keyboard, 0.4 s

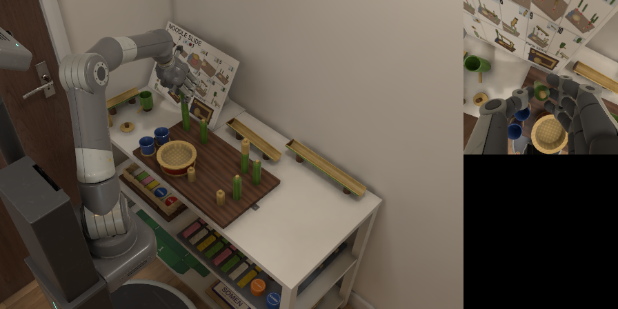R -186 1159 1463, 20 94 28, 91 -8 -41, 24, tips 0 -24 176, 30 19 177, 0 23 179, -30 19 177. Base. Camera 1371, 0 71 70, 100 0 0

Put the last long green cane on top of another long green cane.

> r3 z4 thumb 0 -6 1 index 0 4 0 middle 0 8 2 ring 0 3 0
